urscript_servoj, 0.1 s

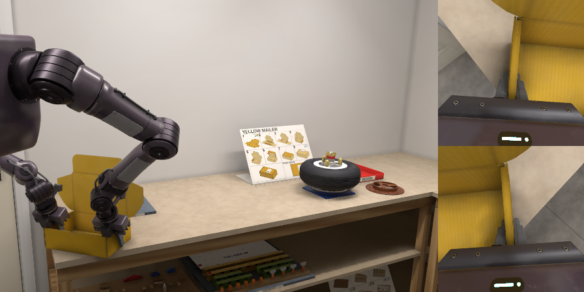R joints 51 35 -104 87 -23 -46 120, 462 -131 22, 44 -1 -90, -1 -100 0, 9. L joints 50 31 -102 85 -25 -47 120, 463 103 22, 44 0 -90, 0 -100 0, 9. Torso joints 946. Base. Camera -742 -833 664, 94 27 -22, 28 -96 1
servoj([0.8894, 0.6079, -1.8171, 1.5137, -0.4097, -0.7961, 2.0873]) # right
rq_move(234) # right
servoj([0.8707, 0.5422, -1.7875, 1.4784, -0.4381, -0.8201, 2.0901]) # left
rq_move(234) # left
set_torso([0.946])
set_base([0.000, 0.000, 0.0000])

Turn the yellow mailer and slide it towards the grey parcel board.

servoj([0.8899, 0.6061, -1.8225, 1.5129, -0.3965, -0.8000, 2.0834]) # right
rq_move(240) # right
servoj([0.8718, 0.5389, -1.8001, 1.4722, -0.4117, -0.8243, 2.0821]) # left
rq_move(238) # left
set_base([0.011, 0.052, -0.1242])
